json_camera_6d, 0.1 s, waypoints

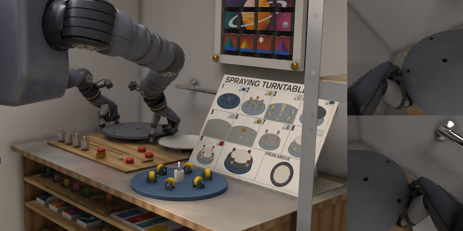R -43 76 1951, -16 94 32, 69 -13 71, 54, tips 11 0 124, 13 94 125, 6 44 74, -10 40 66, -21 39 60. L -235 46 2093, 10 99 11, -54 15 -83, 36, tips 13 -12 124, 13 -83 125, 6 -43 74, -10 -41 66, -22 -39 60. Base. Camera 461, 1 -98 -18
{"right": {"position": [-0.043, 0.076, 1.951], "rotation": [-0.705, -0.330, 0.628, 0.692, -0.126, 0.711], "gripper": 0.054, "thumb": [0.011, 0.000, 0.124], "index": [0.013, 0.094, 0.125], "middle": [0.006, 0.044, 0.074], "ring": [-0.010, 0.040, 0.066], "little": [-0.021, 0.039, 0.060]}, "left": {"position": [-0.235, 0.046, 2.093], "rotation": [0.838, -0.023, -0.546, -0.537, 0.150, -0.830], "gripper": 0.036, "thumb": [0.013, -0.012, 0.124], "index": [0.013, -0.083, 0.125], "middle": [0.006, -0.043, 0.074], "ring": [-0.010, -0.041, 0.066], "little": [-0.022, -0.039, 0.060]}, "base": [0.000, 0.000, 0.000]}

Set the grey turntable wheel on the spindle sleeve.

{"right": {"position": [-0.048, 0.057, 1.949], "rotation": [-0.703, -0.332, 0.629, 0.694, -0.122, 0.710], "gripper": 0.052, "thumb": [0.017, 0.001, 0.125], "index": [0.016, 0.092, 0.126], "middle": [0.006, 0.044, 0.074], "ring": [-0.010, 0.040, 0.066], "little": [-0.021, 0.039, 0.060]}, "left": {"position": [-0.229, 0.028, 2.086], "rotation": [0.833, -0.023, -0.552, -0.543, 0.153, -0.826], "gripper": 0.035, "thumb": [0.016, -0.011, 0.125], "index": [0.016, -0.082, 0.126], "middle": [0.006, -0.044, 0.073], "ring": [-0.010, -0.041, 0.065], "little": [-0.021, -0.039, 0.059]}, "base": [0.000, 0.000, 0.000]}
